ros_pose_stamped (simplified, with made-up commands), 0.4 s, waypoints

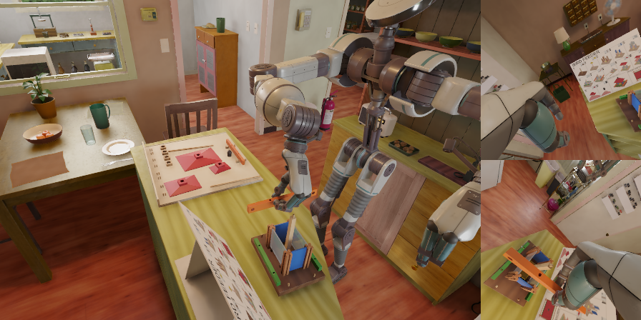R 703 286 251, 30 -30 -91, 18 95 -25, 8, tips 20 30 156, 29 58 148, 6 58 147. L 580 633 347, 0 0 -100, -98 -20 0, 15, tips 21 -33 153, 23 -83 155, 8 -54 93. Base. Camera 1108 766 822, -40 -72 -56, -88 47 2
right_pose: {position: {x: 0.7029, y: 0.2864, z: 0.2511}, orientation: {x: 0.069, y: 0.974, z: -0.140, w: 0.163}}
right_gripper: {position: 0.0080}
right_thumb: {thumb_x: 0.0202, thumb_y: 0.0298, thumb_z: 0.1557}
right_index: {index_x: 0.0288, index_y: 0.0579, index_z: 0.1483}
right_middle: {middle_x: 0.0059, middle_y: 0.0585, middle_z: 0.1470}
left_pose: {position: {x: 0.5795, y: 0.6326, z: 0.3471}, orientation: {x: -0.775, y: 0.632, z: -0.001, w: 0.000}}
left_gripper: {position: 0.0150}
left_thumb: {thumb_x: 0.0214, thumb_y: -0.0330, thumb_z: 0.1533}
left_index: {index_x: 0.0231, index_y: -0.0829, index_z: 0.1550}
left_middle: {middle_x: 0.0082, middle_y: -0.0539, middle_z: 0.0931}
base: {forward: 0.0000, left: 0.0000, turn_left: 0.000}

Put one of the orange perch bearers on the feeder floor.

right_pose: {position: {x: 0.7082, y: 0.3861, z: 0.2457}, orientation: {x: 0.076, y: 0.974, z: -0.140, w: 0.164}}
right_gripper: {position: 0.0000}
right_thumb: {thumb_x: 0.0198, thumb_y: 0.0407, thumb_z: 0.1540}
right_index: {index_x: 0.0291, index_y: 0.0498, index_z: 0.1440}
right_middle: {middle_x: 0.0067, middle_y: 0.0542, middle_z: 0.1442}
left_pose: {position: {x: 0.5796, y: 0.6326, z: 0.3474}, orientation: {x: -0.775, y: 0.632, z: -0.002, w: 0.000}}
left_gripper: {position: 0.0146}
left_thumb: {thumb_x: 0.0213, thumb_y: -0.0334, thumb_z: 0.1533}
left_index: {index_x: 0.0228, index_y: -0.0819, index_z: 0.1549}
left_middle: {middle_x: 0.0081, middle_y: -0.0540, middle_z: 0.0933}
base: {forward: -0.0001, left: 0.0001, turn_left: 0.000}
